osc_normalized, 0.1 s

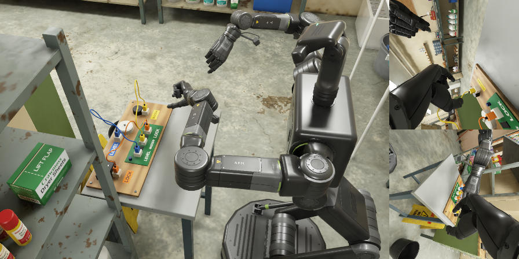R 408 -332 1037, 52 -4 -85, 7 100 0, 23, tips 15 20 124, 15 73 125, 6 43 74, -10 40 66, -21 39 59. L 528 -142 997, 84 -2 -55, 2 100 0, 32, tips 15 -15 124, 15 -79 125, 6 -44 74, -10 -40 66, -21 -39 59. Base. Camera 219 808 1910, 15 -66 -74, -98 -22 -1

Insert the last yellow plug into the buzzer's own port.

[0.000, 0.000, 0.000, 0.000, 0.000, 0.000, 0.52, 0.000, 0.000, 0.000, 0.000, 0.000, 0.000, 0.000, 0.000, 0.000, 0.000, 0.000, 0.000, 0.000, 0.000, 0.000, -0.112, 0.031, 0.081, 0.000, 0.000, 0.000, 0.17, 0.000, 0.000, 0.000, 0.000, 0.000, 0.000, 0.000, 0.000, 0.000, 0.000, 0.000, 0.000, 0.000, 0.000, 0.000, 0.000, 0.000, 0.000]
